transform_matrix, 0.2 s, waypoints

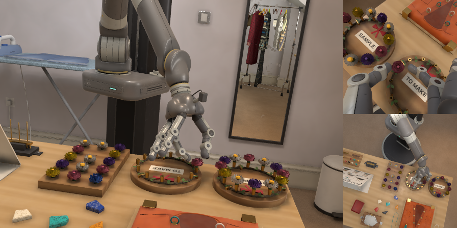R 344 543 85, 27 49 -83, 89 -46 2, 40, tips 0 -33 175, 30 124 158, 0 30 178, -30 124 157. Camera 1175 916 453, -84 -47 -28, -50 86 8
matrix: 0.373 0.887 0.270 0.344 0.739 -0.461 0.491 0.543 0.560 0.017 -0.828 0.085; gripper: 0.040; thumb: 0.000 -0.033 0.175; index: 0.030 0.124 0.158; middle: 0.000 0.030 0.178; ring: -0.030 0.124 0.157

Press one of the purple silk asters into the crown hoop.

matrix: 0.374 0.887 0.270 0.358 0.740 -0.461 0.491 0.522 0.560 0.017 -0.828 0.110; index: 0.030 0.124 0.157
